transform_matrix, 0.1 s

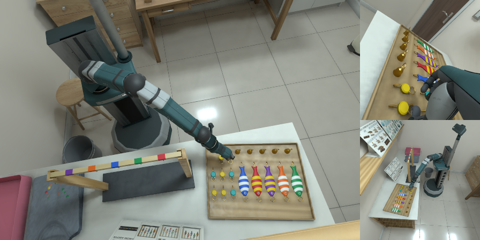R 636 473 846, 2 -2 -100, 76 65 0, 20, tips 17 22 107, 17 71 108, 6 43 75. Base. Camera 830 275 1908, -41 5 -91, 35 93 -10
matrix: -0.654 0.756 0.023 0.636 0.756 0.654 -0.024 0.473 -0.033 0.002 -0.999 0.846; gripper: 0.020; thumb: 0.017 0.022 0.107; index: 0.017 0.071 0.108; middle: 0.006 0.043 0.075
base: 0.000 0.000 0.000

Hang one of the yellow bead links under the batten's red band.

matrix: -0.654 0.756 0.023 0.636 0.756 0.654 -0.024 0.472 -0.033 0.002 -0.999 0.825; index: 0.017 0.072 0.108
